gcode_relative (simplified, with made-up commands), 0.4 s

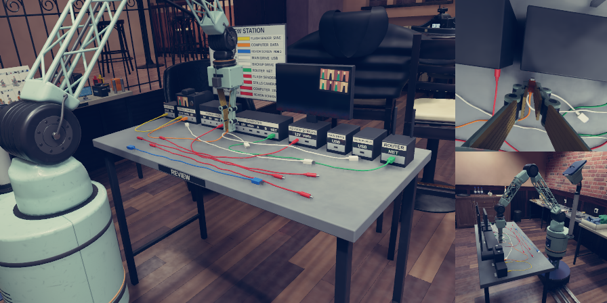R 766 81 45, 0 0 -100, -1 -100 0, 13. Base. Camera -251 -874 466, 67 65 -36, 67 -74 -8

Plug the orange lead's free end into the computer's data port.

G91 G1 X-21.7 Y14.0 Z13.9 A0.0 B0.0 C0.0 S6.8
